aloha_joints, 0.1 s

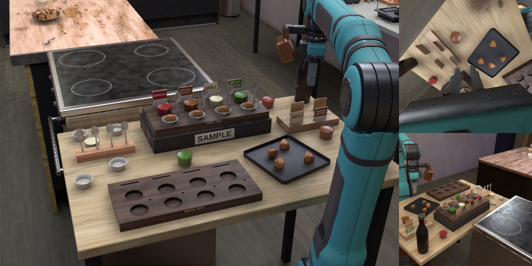R joints 26 -16 108 0 87 -83, 451 -193 1019, 0 0 -100, -84 54 0, 22. Camera -599 651 1587, 79 -36 -50, -42 -91 0
[0.461, -0.271, 1.890, 0.006, 1.522, -1.457, 0.20]

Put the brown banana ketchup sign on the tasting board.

[0.510, -0.206, 1.894, -0.004, 1.455, -1.688, 0.20]
